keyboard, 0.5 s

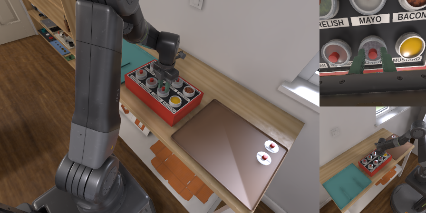R 59 574 591, 0 100 0, 70 0 -72, 30. Base. Camera 689, 5 77 64, 100 -7 0

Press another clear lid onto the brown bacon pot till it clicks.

> d2 r21 s2
